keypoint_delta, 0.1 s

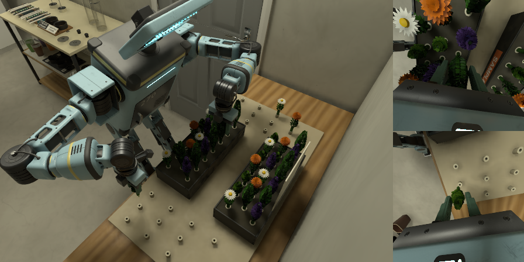R -233 851 488, 0 100 1, 80 1 -60, 32. L 100 834 759, 1 100 0, 80 0 -60, 49. Base. Camera 1014, -1 75 67, 100 1 0

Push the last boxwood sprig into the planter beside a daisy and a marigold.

R518459529503500498496500503 L501500500503500496496500502 B500500500
